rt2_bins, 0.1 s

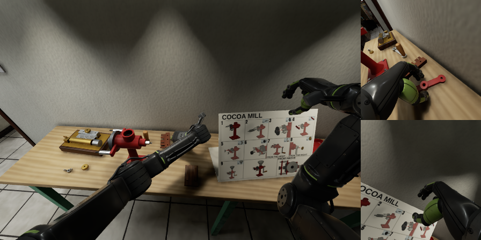R 531 -329 349, 47 0 -88, 88 0 47, 46, tips 15 16 124, 24 77 126, 6 77 125, -10 40 66, -21 39 60. L 621 33 27, 35 -9 -93, -26 -97 0, 39, tips 14 -20 124, 23 -74 125, 6 -74 125, -10 -40 66, -21 -39 60. Base. Head 4 40. Camera 109 5 606, 77 6 -64, 7 -100 0

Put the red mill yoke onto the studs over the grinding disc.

0 128 128 128 128 128 128 134 128 128 128 128 128 128 128 128 128 128 128 128 128 128 128 128 128 127 128 128 128 150 128 128 128 128 128 128 128 128 128 128 128 128 128 128 128 128 128 128 128 128
